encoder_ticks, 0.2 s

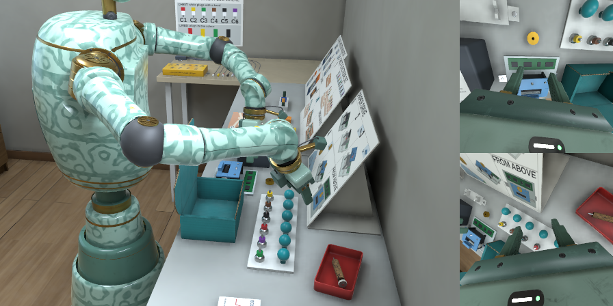R joints 80 64 -84 92 -100 62 -21, 548 -317 141, 33 40 -85, 49 -85 -20, 60. L joints 86 14 -97 88 -118 83 32, 454 -19 91, -4 -20 -98, -31 -93 20, 50. Torso joints 364. Base. Camera 352 -1306 721, 2 90 -43, 100 -2 0
2960,2777,1089,3096,912,2756,1805,60,3027,2205,943,3045,707,2992,2408,50,364,0,0,2048

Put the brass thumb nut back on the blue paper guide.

2959,2777,1090,3095,913,2756,1804,60,3026,2145,939,2943,681,3040,2574,50,364,0,0,2048
